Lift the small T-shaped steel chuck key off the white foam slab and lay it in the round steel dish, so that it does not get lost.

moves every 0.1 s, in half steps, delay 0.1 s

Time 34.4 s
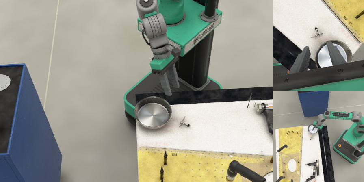C552 R521802475524591467445485418044e516720589

R532538464506488503500
R520534477504492503500
R510522489
R505510497500498500500
R500500500
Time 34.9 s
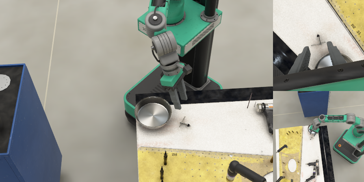C552 R528810469524594474451488413044e516728576

hold
hold
R509520493
R519544483
R531574472
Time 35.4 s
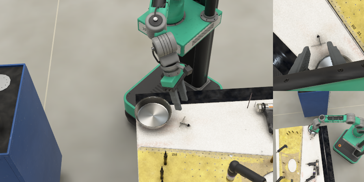C552 R529813468524593474452488413044e517728575

R533582471
R528578474
R523566479
R514544486
R507526491
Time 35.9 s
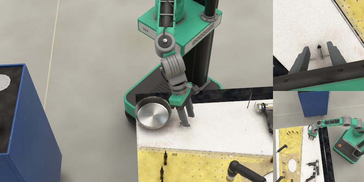C552 R536831462524594474452488413044e519736566

R503512496
hold
hold
hold
hold
R503508496500500500460
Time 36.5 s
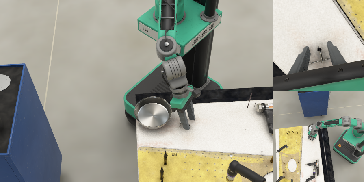C552 R536833461524593474452488413044e519738565

R505516495500500500460
R505516495500500500460
R503508496
R500504498498500500461
hold
